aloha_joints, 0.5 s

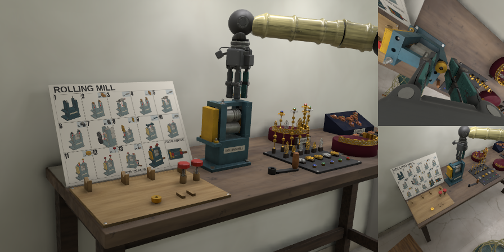R joints 129 66 58 91 105 94 -142, 730 -542 230, 0 0 -100, -29 -96 0, 32. Torso joints 542. Base. Camera 369 740 400, 37 -90 -22, -92 -39 4
[2.252, 1.144, 1.008, 1.584, 1.838, 1.638, -2.472, 0.28, 0.542, 0.000, 0.000, 0.000]

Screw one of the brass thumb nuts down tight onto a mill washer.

[2.242, 1.147, 1.024, 1.582, 1.835, 1.646, -2.841, 0.00, 0.542, 0.000, 0.000, 0.000]
